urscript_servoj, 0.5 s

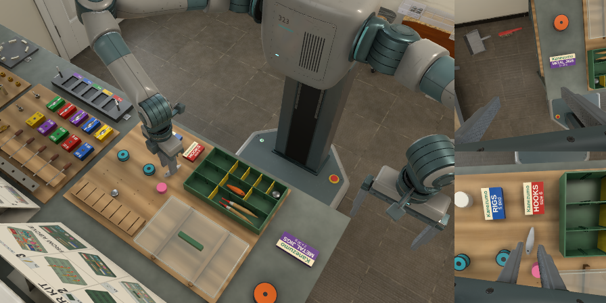R joints 103 36 -117 112 -87 68 83, 554 -179 51, 0 0 -100, 18 98 0, 30. L joints 104 70 -83 113 -77 106 -134, 494 421 259, 0 0 -100, 0 -100 0, 128. Torso joints 653. Base. Camera 975 352 1053, -46 -34 -82, -57 82 -1
servoj([1.7936, 0.6315, -2.0413, 1.9548, -1.5240, 1.1932, 1.4550]) # right
rq_move(195) # right
servoj([1.8213, 1.2137, -1.4517, 1.9780, -1.3443, 1.8567, -2.3392]) # left
rq_move(0) # left
set_torso([0.653])
set_base([0.000, 0.000, 0.0000])

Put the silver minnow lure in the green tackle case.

servoj([1.7741, 0.6300, -2.0475, 1.9469, -1.5410, 1.1823, 1.4679]) # right
set_base([0.000, 0.000, 0.0004])
